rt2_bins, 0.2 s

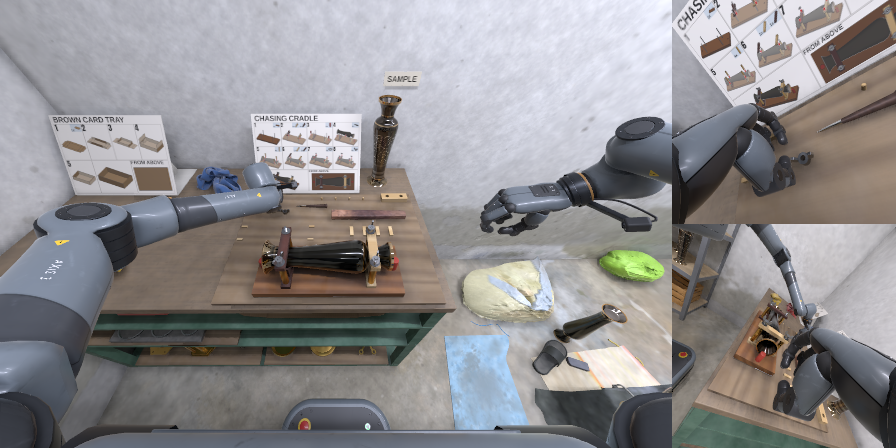R 463 -352 222, 5 24 -97, 17 96 24, 8, tips 17 29 107, 25 63 109, 6 44 75, -13 40 66. L 743 210 44, -1 -2 -100, -98 -20 1, 7, tips 18 -30 108, 25 -63 109, 6 -44 75, -13 -40 67. Base. Head 0 47. Camera 130 0 602, 68 0 -73, 0 -100 0

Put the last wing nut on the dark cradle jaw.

0 128 128 128 128 128 128 235 128 128 128 128 128 128 128 128 128 128 128 128 126 129 119 128 128 128 236 128 128 128 128 128 128 128 128 128 128 128 128 128 128 128 128 128
